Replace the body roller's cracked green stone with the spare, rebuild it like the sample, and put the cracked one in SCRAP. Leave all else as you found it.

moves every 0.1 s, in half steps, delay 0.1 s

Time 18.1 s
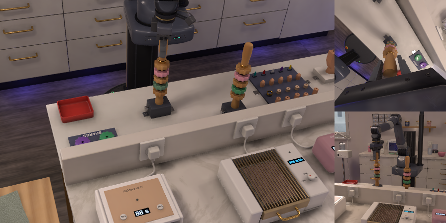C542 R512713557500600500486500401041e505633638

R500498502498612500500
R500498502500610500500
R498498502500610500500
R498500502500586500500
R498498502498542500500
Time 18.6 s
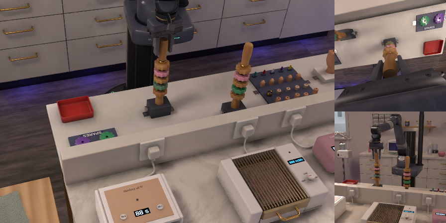C542 R512713557500600500408500461041e505633638

hold
R500498502500500500500
R500500500500500500460
hold
hold
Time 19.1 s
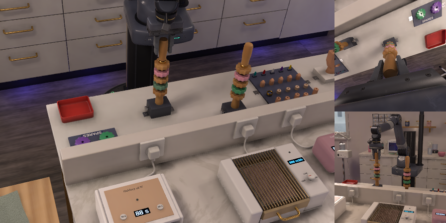C542 R513713557500600500404500471032e505633638

hold
hold
hold
R498498502500474500500
R498498502500430500500
R498498502500400500500
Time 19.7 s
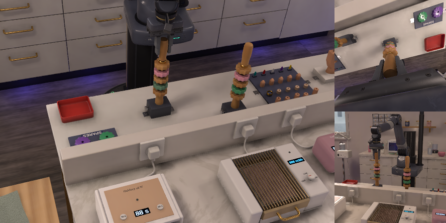C542 R513713557500600500410500457030e505633638

R498498502502392500500
R498498502502390500500
R498498502502390500500
R498498502502390500500
R498498502502390500500
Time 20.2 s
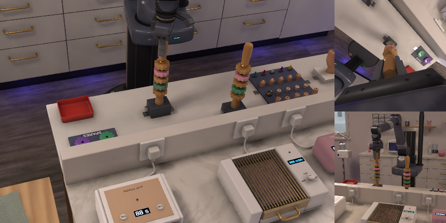C542 R513713557500600500490500400030e505633639

R498498502502388500500
R498498502502390500500
R498498502502390500500
R498498500502390500500
R498498500502390502500
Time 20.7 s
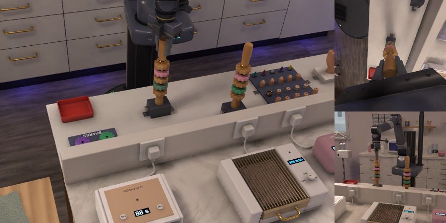C542 R513713557501600499581499442030e505633639

R498498500502390502500
R498498500502390502500
R498498500502388502500
R498498500502390502500
R498498500502390502500
